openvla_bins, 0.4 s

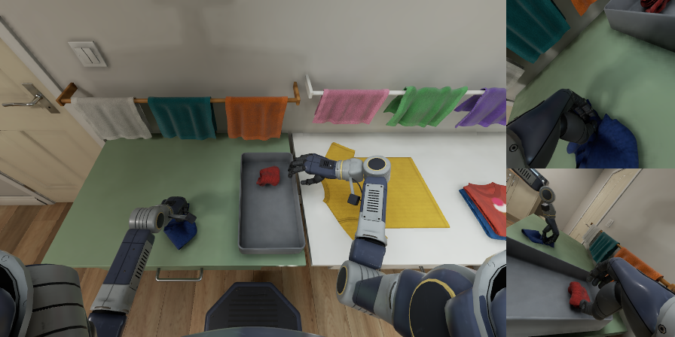R 154 34 716, -44 36 82, -82 -53 -20, 37, tips 15 21 124, 21 73 125, 4 73 125, -13 73 122, -28 76 109. L -261 182 779, 0 64 77, -3 77 -64, 0, tips 16 -43 121, 20 -58 124, 4 -58 123, -12 -56 121, -27 -58 109. Base. Head 0 55. Camera 1559, 0 -57 -82

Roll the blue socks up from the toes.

128 128 128 128 128 128 99 128 128 128 128 128 128 128 128 128 128 128 128 128 128 128 128 127 129 130 128 128 0 128 126 127 128 129 128 128 129 128 128 129 128 128 130 128 128 128 128 128 128
